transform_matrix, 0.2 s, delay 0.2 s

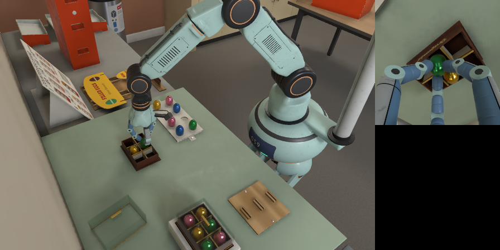R 475 -174 66, 1 0 -100, 93 36 1, 17, tips 0 -16 146, 15 9 146, -14 8 146. Base. Camera 759 506 800, -42 -61 -68, -84 55 3
matrix: -0.357 0.934 0.008 0.475 0.934 0.357 0.000 -0.174 -0.003 0.008 -1.000 0.066; gripper: 0.017; thumb: 0.000 -0.016 0.146; index: 0.015 0.009 0.146; middle: -0.014 0.008 0.146
base: 0.000 0.000 0.000

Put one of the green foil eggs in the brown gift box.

matrix: -0.357 0.934 0.011 0.476 0.934 0.357 0.000 -0.174 -0.004 0.010 -1.000 0.048; gripper: 0.003; thumb: 0.000 -0.012 0.144; index: 0.010 0.006 0.144; middle: -0.009 0.006 0.144
